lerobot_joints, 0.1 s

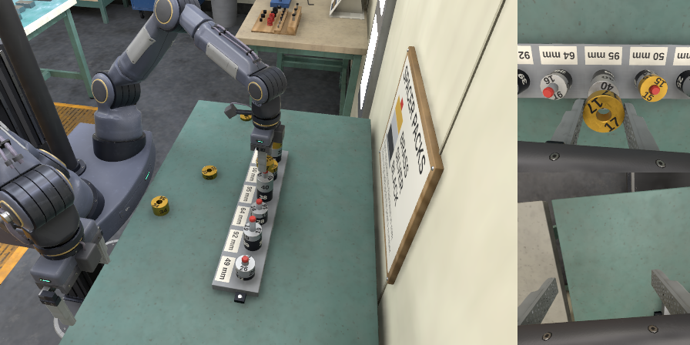R joints 17 -4 -12 103 -19 72 -24, 311 -432 1062, 0 0 -100, 0 100 0, 110. L joints -22 48 3 68 -22 75 28, 547 28 1002, 0 0 -100, 8 100 0, 44. Torso joints 511. Base. Camera 670 -739 1666, -13 73 -67, 98 19 1
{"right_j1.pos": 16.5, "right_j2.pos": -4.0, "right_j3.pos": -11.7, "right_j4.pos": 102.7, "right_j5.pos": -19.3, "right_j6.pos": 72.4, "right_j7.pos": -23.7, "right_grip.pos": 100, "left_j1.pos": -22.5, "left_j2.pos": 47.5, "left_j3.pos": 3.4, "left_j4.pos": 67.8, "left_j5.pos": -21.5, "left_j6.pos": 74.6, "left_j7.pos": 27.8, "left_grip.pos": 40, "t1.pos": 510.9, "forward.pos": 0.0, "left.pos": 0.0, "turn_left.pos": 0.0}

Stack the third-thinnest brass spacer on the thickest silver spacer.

{"right_j1.pos": 16.5, "right_j2.pos": -4.0, "right_j3.pos": -11.7, "right_j4.pos": 102.7, "right_j5.pos": -19.3, "right_j6.pos": 72.4, "right_j7.pos": -23.8, "right_grip.pos": 100, "left_j1.pos": -22.4, "left_j2.pos": 47.6, "left_j3.pos": 3.4, "left_j4.pos": 67.7, "left_j5.pos": -21.6, "left_j6.pos": 74.3, "left_j7.pos": 27.8, "left_grip.pos": 23, "t1.pos": 511.0, "forward.pos": 0.0, "left.pos": 0.0, "turn_left.pos": 0.0}
